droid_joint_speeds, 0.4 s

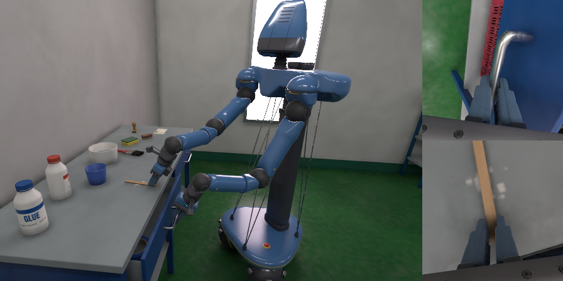R joints -29 64 32 -26 -86 -112, 737 44 174, 36 -30 -88, -63 -77 0, 14. L joints 2 25 82 16 -82 -122, 677 178 50, 43 -26 -87, 74 -45 50, 12. Torso joints 478. Camera 940 1012 747, -43 -83 -35, -90 44 3

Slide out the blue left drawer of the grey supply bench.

[0.00, 0.00, 0.07, 0.00, -0.06, -0.03, 1.00, 0.12, -0.25, 0.38, 0.05, -0.16, -0.07, 1.00, 0.000]
